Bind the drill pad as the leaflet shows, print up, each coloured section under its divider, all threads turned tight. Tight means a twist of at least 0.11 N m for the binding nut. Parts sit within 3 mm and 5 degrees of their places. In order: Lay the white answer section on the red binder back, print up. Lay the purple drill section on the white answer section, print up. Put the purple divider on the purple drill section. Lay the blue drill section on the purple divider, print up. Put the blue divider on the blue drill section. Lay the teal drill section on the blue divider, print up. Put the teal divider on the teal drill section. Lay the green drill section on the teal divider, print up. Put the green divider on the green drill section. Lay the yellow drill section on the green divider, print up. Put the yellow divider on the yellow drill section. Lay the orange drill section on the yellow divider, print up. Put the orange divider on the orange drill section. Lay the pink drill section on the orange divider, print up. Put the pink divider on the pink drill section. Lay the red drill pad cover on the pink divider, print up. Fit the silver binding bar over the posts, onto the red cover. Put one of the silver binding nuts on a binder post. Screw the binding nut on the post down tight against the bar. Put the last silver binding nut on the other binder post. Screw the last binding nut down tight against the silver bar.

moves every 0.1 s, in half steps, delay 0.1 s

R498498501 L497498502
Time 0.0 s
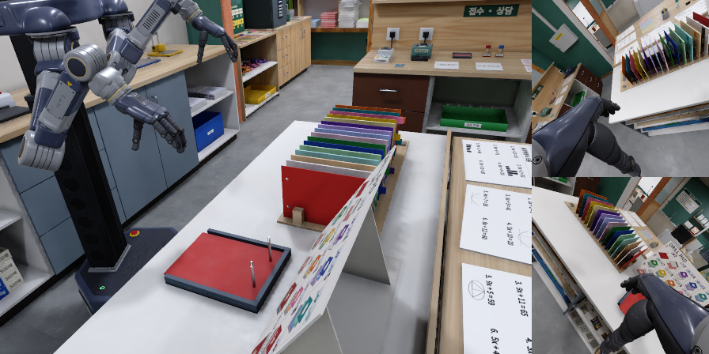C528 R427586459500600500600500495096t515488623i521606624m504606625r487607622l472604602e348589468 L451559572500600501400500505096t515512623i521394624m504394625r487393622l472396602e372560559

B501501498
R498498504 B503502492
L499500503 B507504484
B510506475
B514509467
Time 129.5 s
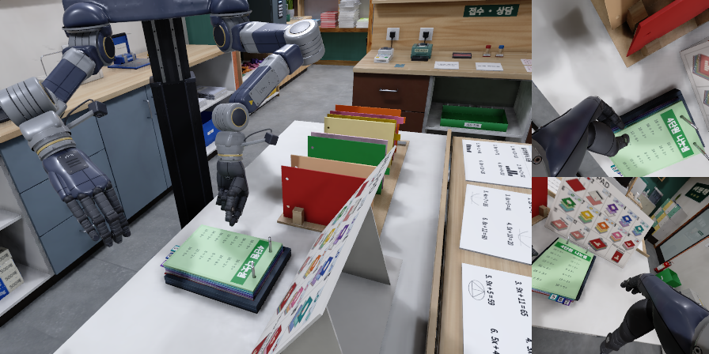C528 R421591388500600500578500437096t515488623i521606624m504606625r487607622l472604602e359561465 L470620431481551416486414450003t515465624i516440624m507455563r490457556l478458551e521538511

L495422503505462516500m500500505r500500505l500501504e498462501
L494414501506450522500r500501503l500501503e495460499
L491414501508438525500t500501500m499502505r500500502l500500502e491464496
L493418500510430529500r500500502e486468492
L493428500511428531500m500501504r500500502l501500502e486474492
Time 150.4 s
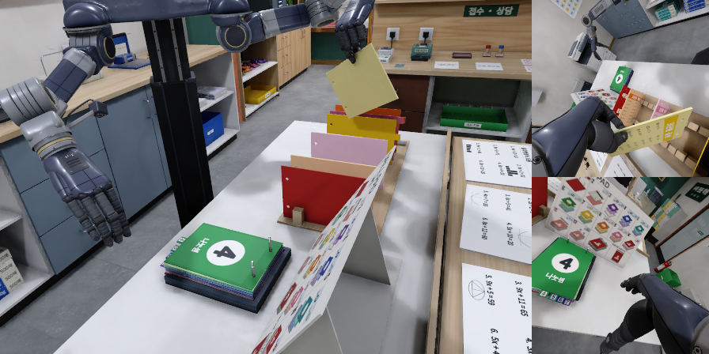C528 R421591388500600500578500437096t515488623i521606624m504606625r487607622l472604602e359561465 L547546495530594482581485557000t515459624i516447625m506456564r490459558l479460552e540526584

L417482438475552450500e506500478
L415498439475554450500e507504473
L418508439474554452500r499498499l500499499e508510470
L420518438474552452500e509516464
L421530440474552452500e509522460
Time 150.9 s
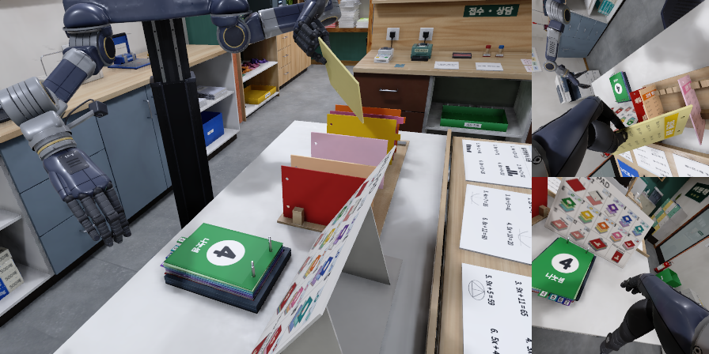C528 R421591388500600500578500437096t515488623i521606624m504606625r487607622l472604602e359561465 L526545476549565442586453521000t515459624i516447625m506455563r490457556l478458551e541527576

L421546440474552452500e509530460
L424560438477552453500e509532455
L426574437477552453500e506540448
L426584437475552454500e505546449
L426592437475552454500
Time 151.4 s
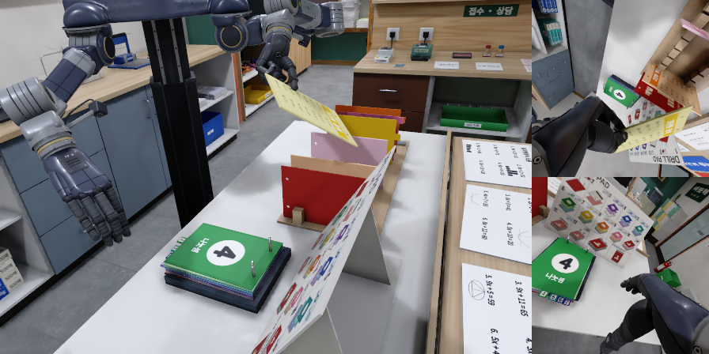C528 R421591388500600500578500437096t515488623i521606624m504606625r487607622l472604602e359561465 L505561457533528410562421498000t515459624i516447625m506455563r490457556l478458551e543536564

L427596436478550455500
L426598434479548457500
L426600434480546458500
L429600435484538465500
L431596438488530472500
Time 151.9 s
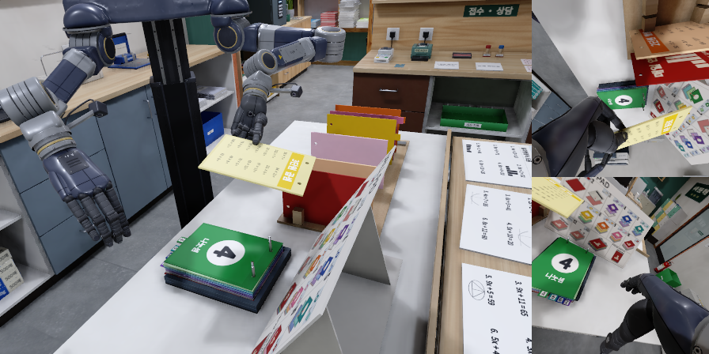C528 R421591388500600500578500437096t515488623i521606624m504606625r487607622l472604602e359561465 L483586439497503400526403497000t514459624i516447625m506455563r490457556l478458551e539552545

L437592444491522480500
L447584453495514487500
L460572463498506492500
L473558474t506471486
L484544484
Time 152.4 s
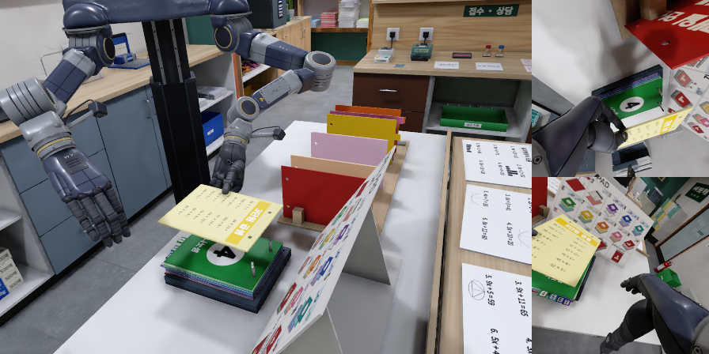C528 R421591388500600500578500437096t515488623i521606624m504606625r487607622l472604602e359561465 L468606427484498401514401500000t515460624i517447625m506455563r490457556l478458551e529567531

L493528492
L499516498
hold
L501502502
hold
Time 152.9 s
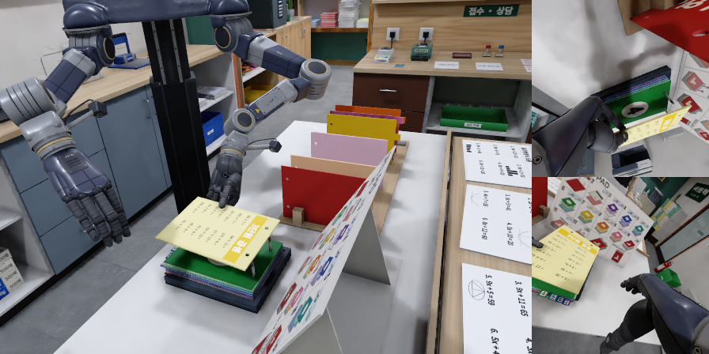C528 R421591388500600500578500437096t515488623i521606624m504606625r487607622l472604602e359561465 L467610425485499401514401499000t515460624i517447625m506455563r490457556l478458551e527570530

hold
hold
hold
hold
L502498503
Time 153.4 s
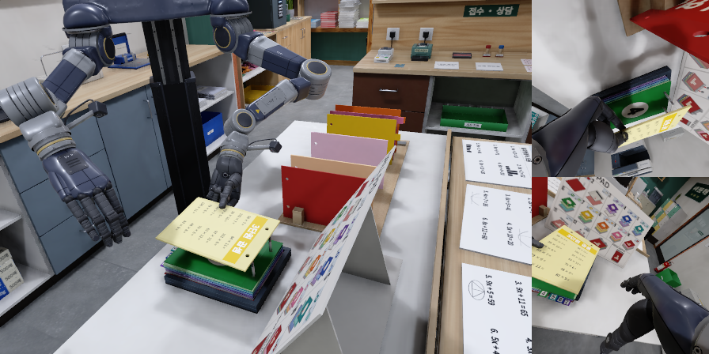C528 R421591388500600500578500437096t515488623i521606624m504606625r487607622l472604602e359561465 L467611425485499401514401499000t515460624i517447625m506455563r490457556l478458551e527570530

hold
hold
hold
hold
hold
